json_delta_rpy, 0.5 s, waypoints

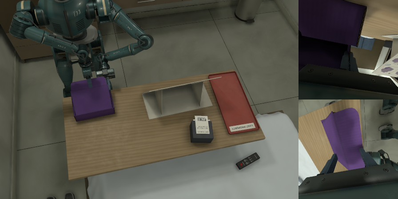R 424 56 993, 25 0 -97, -97 -2 -25, 70. L 444 154 909, 98 1 -18, 0 100 3, 2. Base. Camera 1333 138 2283, -48 15 -86, 24 97 4

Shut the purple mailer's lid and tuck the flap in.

{"right": {"position": {"x": 6.6, "y": -0.7, "z": -15.7}}, "left": {"position": {"x": 0.2, "y": 0.0, "z": 0.0}, "rotation": {"roll": 0.1, "pitch": -0.3, "yaw": 0.1}, "grip": 0.00}}
